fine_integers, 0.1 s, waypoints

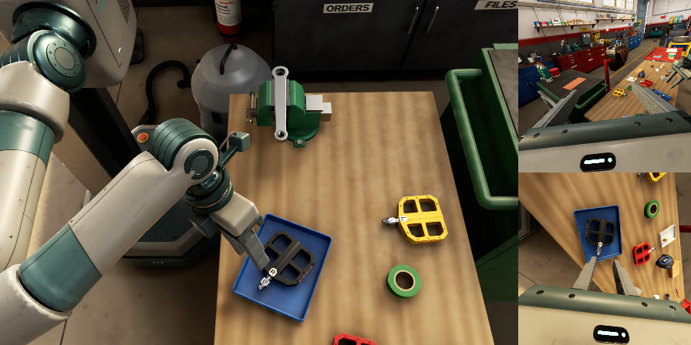R 426 -509 150, 28 -22 -94, 71 -61 35, 40. L 544 52 402, 62 -74 -25, -76 -65 4, 128. Camera 471 -716 821, -4 48 -88, 100 2 -4
42589,-50896,14959,25508,11787,2312,4022,54428,5190,40233,19420,-8611,14822,12800

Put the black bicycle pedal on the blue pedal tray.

41593,-50013,16878,24832,11595,2848,4022,54464,5274,40216,19413,-8607,14830,12800
